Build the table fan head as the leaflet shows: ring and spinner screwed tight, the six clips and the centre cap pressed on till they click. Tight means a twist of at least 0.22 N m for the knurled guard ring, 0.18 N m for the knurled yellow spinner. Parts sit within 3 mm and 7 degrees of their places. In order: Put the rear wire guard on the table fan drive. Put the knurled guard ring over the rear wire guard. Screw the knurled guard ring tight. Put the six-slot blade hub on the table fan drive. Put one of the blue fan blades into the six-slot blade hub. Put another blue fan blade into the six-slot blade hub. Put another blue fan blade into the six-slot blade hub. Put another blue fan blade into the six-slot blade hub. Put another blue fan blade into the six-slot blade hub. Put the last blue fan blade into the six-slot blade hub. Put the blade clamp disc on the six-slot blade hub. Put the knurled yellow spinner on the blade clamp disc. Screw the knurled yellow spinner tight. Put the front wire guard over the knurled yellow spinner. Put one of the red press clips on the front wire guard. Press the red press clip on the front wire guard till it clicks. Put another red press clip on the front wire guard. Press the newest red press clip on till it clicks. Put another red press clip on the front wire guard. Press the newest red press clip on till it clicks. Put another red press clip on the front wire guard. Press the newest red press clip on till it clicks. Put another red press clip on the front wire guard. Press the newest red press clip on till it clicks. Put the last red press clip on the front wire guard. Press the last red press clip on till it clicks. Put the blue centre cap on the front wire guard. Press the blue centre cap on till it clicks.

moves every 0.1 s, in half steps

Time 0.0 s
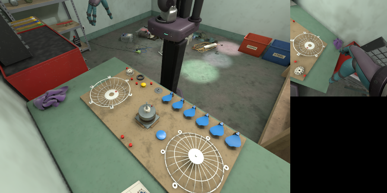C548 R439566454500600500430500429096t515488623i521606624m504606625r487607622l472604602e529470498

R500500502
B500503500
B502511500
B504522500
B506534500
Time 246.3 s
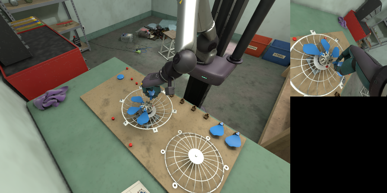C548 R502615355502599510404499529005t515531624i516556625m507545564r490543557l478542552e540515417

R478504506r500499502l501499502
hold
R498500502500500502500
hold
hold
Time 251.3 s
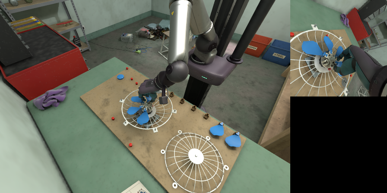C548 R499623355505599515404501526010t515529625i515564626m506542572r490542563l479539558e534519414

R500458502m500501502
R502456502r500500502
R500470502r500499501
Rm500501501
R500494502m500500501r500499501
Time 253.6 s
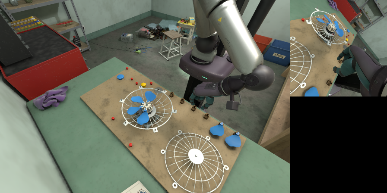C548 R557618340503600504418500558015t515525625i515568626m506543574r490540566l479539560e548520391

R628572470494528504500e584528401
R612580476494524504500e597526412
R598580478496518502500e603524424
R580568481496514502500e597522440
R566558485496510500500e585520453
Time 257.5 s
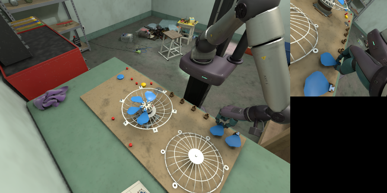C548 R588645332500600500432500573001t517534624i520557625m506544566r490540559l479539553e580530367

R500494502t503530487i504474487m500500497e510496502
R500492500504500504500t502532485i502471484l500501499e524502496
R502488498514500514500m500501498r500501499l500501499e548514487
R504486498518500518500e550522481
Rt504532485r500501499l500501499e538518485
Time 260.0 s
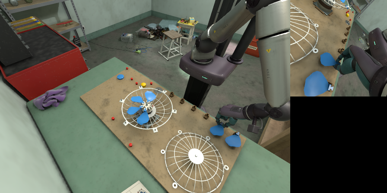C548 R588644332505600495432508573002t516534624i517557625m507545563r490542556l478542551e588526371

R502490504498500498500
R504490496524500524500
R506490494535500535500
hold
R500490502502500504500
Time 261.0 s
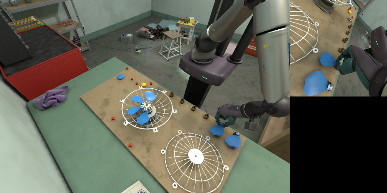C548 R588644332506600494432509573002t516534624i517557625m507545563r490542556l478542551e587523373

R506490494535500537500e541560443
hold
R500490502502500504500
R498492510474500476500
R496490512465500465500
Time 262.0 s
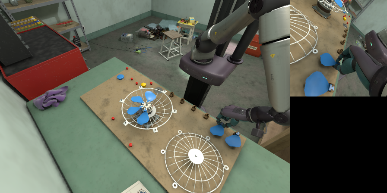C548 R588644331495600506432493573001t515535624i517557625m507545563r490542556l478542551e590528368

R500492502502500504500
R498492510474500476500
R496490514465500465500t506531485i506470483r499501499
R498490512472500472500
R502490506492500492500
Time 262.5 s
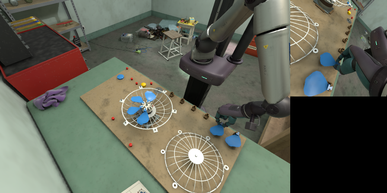C548 R588644332508599493432511573002t516534624i516556624m507545563r490543556l478542551e587524373

R504490500510500510500e506514484
R506490498516500516500i506471485
R504490500512500514500
R502490500506500506500
hold
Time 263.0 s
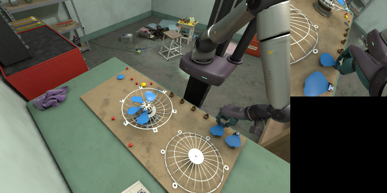C548 R588643332500600500432501573002t515534624i516557625m507545563r490543556l478542551e588527370

hold
hold
R502490500510500510500
R504490498518500518500
R504490498518500518500
R502490500506500508500
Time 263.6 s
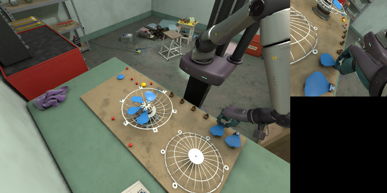C548 R588643331495600506432492573001t515534624i516557625m507545563r490543556l478542551e591531366

R498490508484500484500
R496490514467500465500i506469483
R496490512467500467500
R500490508482500484500
R504490500510500512500
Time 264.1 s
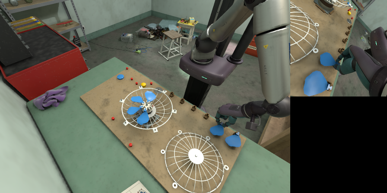C548 R588643332507600493432510573002t516534624i517557625m507545563r490543556l478542551e586523373

R506492494531502533500
R504492494531502533500
R502492496518500518500
R498492506488500488500
R496492512467500467500e451444555
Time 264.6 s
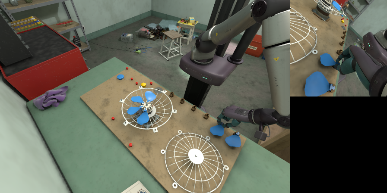C548 R588643331494600506432492573001t515535624i517557625m507545563r490543556l478542551e591530367

R496492512467500467500e451444555
R500492508480500482500
R502492502502500502500
R504492498516500514500
R504492498516500516500
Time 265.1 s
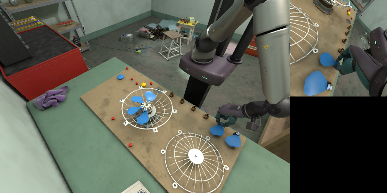C548 R588643332505600495432507573001t516534624i517557625m507545563r490543556l478542551e587525372

R502492500510500510500
hold
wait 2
Rt502516494i502483493
Rt500499500i500499500
Rt500498500i500502500
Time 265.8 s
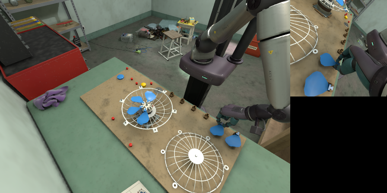C548 R588643332500600500432500573003t515533624i516558625m507545563r490543556l478542551e588527370

Rt501497500i501504500
Rt501492500i500509500m500500502r500499502l500499501
Rt500492500i499510500m500497504r500498506l501497503
Rt499495500i498506500m500499507r500499504l501498505
Rt499499500i499502500m500500506
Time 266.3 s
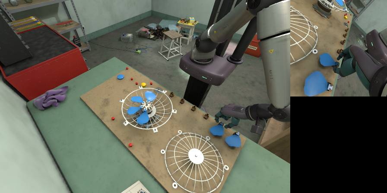C548 R588642332500600500432500573015t516525624i516568626m507543566r490541559l478539553e588526370

Rm500501506r500499505l500500502
Rm500500504l500500502
R500490502r500499505
R500476502m500500502l501500502
R500468502l501500502
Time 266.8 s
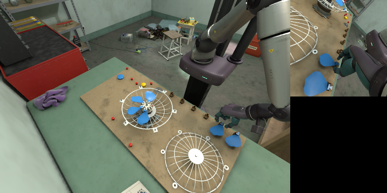C548 R588641332500600500432500573016t515525624i515569626m507543574r490540566l478539557e588526371

hold
R500488504l500500502
Rl500500501
hold
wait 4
R500514504
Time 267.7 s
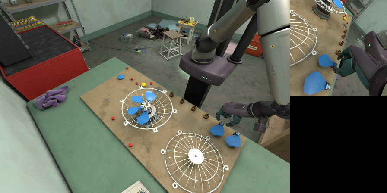C548 R588638332500600500432500573016t515525624i515569626m507543574r490540566l478539560e588524372

R500528504500502500500
R500536504
R498534504
R498522504
hold
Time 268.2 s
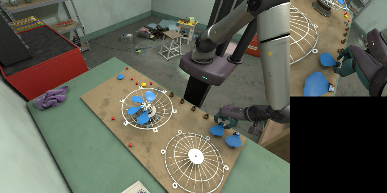C548 R588645332500600500432500574016t515525624i515569626m507543574r490540566l478539560e589527369

hold
hold
Rt500505500i500494500
hold
Ri500494500
Rt500504500i501494500
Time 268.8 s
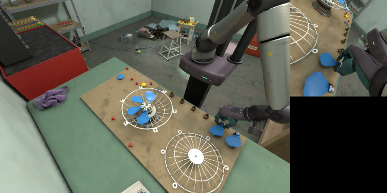C548 R588645332500600500432500574009t515529624i515562626m507543574r490540566l478539560e589527369

Rt500499500i501494500
Ri501494500
Ri500495500
Rt500511497i501490496m500500499r500500499l501500499
Rt501518495i502484493m500500497r500500497l501500497
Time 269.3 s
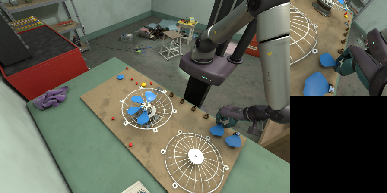C548 R587645332500600500432500574005t515530624i516556626m507543574r490540566l479539559e589527369

R502500502t501518495i503484493
Rt501515496i502487495m500500497r500500497l501500497
Rt501516495i503485494m500500497r500500497l501501497
Rt501519494i503482492m500500497
Rt502522492i504479490m500500497r500500497l500500498
Rt501519494i503482492m500500497r500501497l500500498
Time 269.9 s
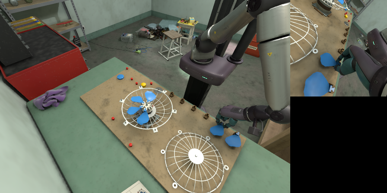C548 R587645332500600500432500574002t515532624i516556625m507543569r490540561l479540554e589528369

Rt502522492i504479490m500500497l500500498
Rt502525490i505476488m500500497r500501497l500501498
R502498504t503530487i506472485m500500497r500501498
R502494504t503531486i506471483l500501499
R502492502506500506500m500501498r500501499l500501499
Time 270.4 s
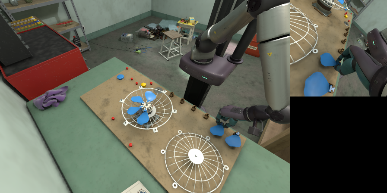C548 R587645332500600500432500574002t516533624i516555625m507544564r490541557l478541551e589527369

R502488498514500514500r500501499
R502488498518500518500i506471484
R502488498
R500490504496500496500r499501499
R496490510472500474500
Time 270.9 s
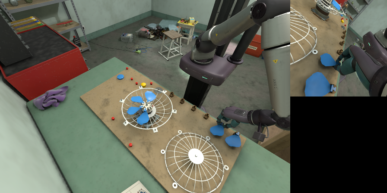C548 R588644332492599508433489573002t515533624i516555625m507545563r490542556l478542551e592531366

R496490514465500465500
R498490512472500474500
R502496504498500496500
R504498496526500524500e525544454
R506498494535498535500
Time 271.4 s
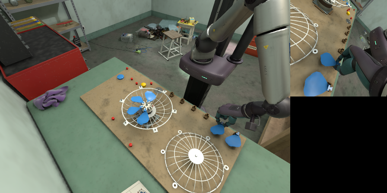C548 R587643332504600497433505574002t516533624i516555625m507545563r490543556l478542551e588525371

R506500496528498528500
R502500502504500504500
R498500510476500476500
R496498514465500465500t503527488i505474486r500501500
R498498512472500472500t503524490i505476488
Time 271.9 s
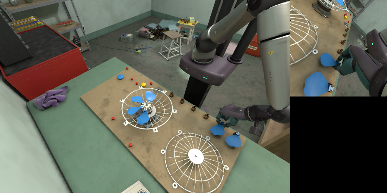C548 R587643332500600501432499574002t515533624i516555625m507545563r490543556l478542551e587525371

R502498506492500492500t503527488i505474486
R504498500510500510500t503531486i505472484
R504498498518500516500i506472484
R504498500514500514500
hold
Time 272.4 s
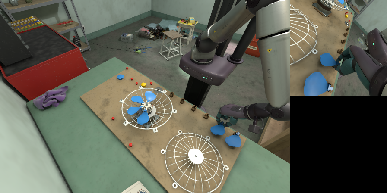C548 R587643332501600499432501574002t515533624i516555625m507545563r490543556l478542551e588526370

hold
hold
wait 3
R502490502t503525489i505478489
R500482504t502521492i503482492
R500474502t502518494i503484494
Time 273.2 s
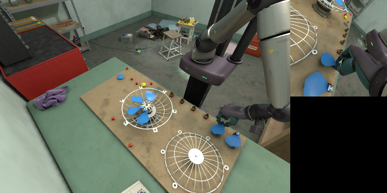C548 R587642332500600500432500574002t515533624i516556625m507545563r490543556l478542551e589526370

R498470504t501510497i502491497m500501499
R492468504500496500500t500502499i500498499r500500499
R480462506500492500500i500497499m500500501r500499501l500500501
R456448507498480500500i500496499m500499503r500499502l501499502
R434432511498468502500
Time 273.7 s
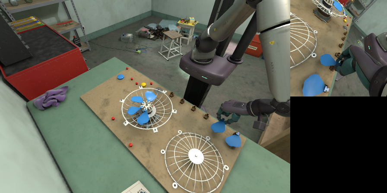C548 R585635332500600500429500571004t515532623i516558625m507545564r490542557l478541552e587522375

R414416513498452502500
R404412514498442502500m499500502r500500501l500500501
R400418514496434502500t501504499i501495498
R398432516496432504500t500505499i501494498m500500501
R398448516494432504500t500507499i501493498m500500499r500500499
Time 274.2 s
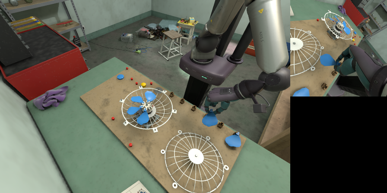C548 R565619334500600498407501537004t515532623i516557625m506544566r490542559l478541553e582510395

R396462516494432502500t500508498i501492497m500500498l500501499
R394476516494432502500t501509498i501491497m500500497r500501498l500501498
R390486516496430502500t502510497i502490496r500501498
R388494516496430502500
R386498516494432500500
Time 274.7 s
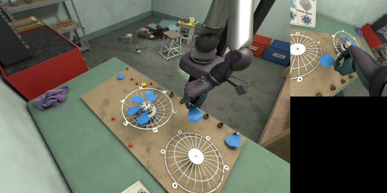C548 R546614337501600495400501493003t515532624i516556625m506545564r490543557l478542551e579504412

R382500518494432498500t501510497i501491497m500501499
R378502518494434498500
R382502516494444498500
R392504514494454500500
R402504512496462500500
